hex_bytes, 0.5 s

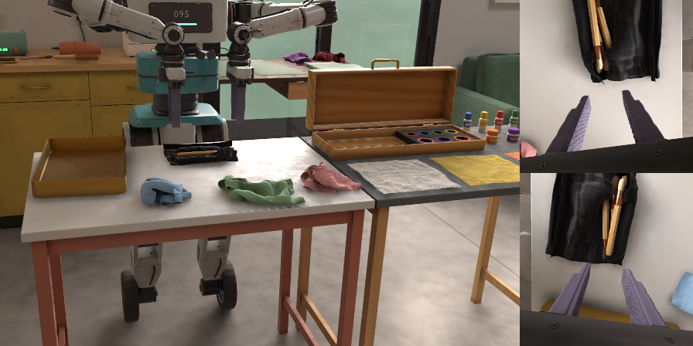R -242 486 1749, 0 100 0, 29 0 -96, 50. L -54 486 1805, 0 100 0, -28 0 96, 50. Base. Camera 618, 1 35 94, 100 -3 0

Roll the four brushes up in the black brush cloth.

9F482E94E80B7FC843C4D60F80A8DC8017F57EBD72800800800
